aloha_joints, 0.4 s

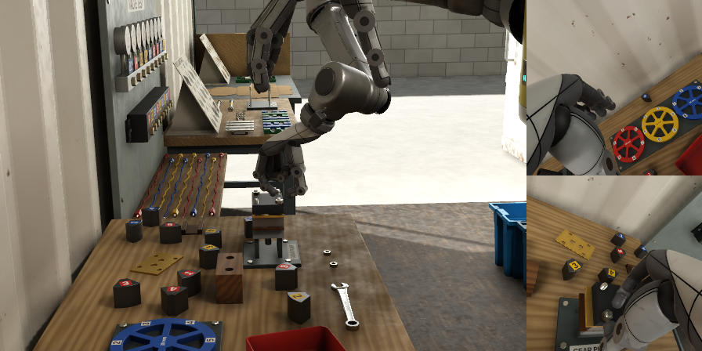R joints 89 54 -121 137 34 -82 147, 522 -193 982, 0 1 -100, 87 -49 0, 9, tips 17 33 122, 18 69 124, 6 47 80, -11 43 71. L joints 85 102 -67 122 -92 67 -136, 500 344 1264, 0 0 -100, -100 0 0, 104, tips 9 10 133, 25 -112 135, 6 -113 135, -11 -113 131. Torso joints 831. Base. Camera 570 1071 1349, -1 -97 -25, -100 2 -2
[1.487, 1.787, -1.163, 2.122, -1.603, 1.174, -2.369, 1.00, 0.009, 0.010, 0.133, 0.025, -0.112, 0.135, 0.006, -0.113, 0.135, -0.011, -0.113, 0.131, 1.545, 0.950, -2.118, 2.388, 0.595, -1.434, 2.559, 0.09, 0.017, 0.033, 0.122, 0.018, 0.069, 0.124, 0.006, 0.047, 0.080, -0.011, 0.043, 0.071, 0.831, 0.000, 0.000, 0.000]

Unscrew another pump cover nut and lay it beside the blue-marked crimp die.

[1.487, 1.788, -1.163, 2.120, -1.601, 1.174, -2.372, 1.00, 0.009, 0.010, 0.133, 0.025, -0.112, 0.135, 0.006, -0.113, 0.135, -0.011, -0.113, 0.131, 1.530, 0.926, -2.101, 2.358, 0.628, -1.455, 2.579, 0.09, 0.017, 0.033, 0.123, 0.018, 0.068, 0.124, 0.006, 0.047, 0.080, -0.011, 0.043, 0.071, 0.830, 0.000, 0.000, 0.000]
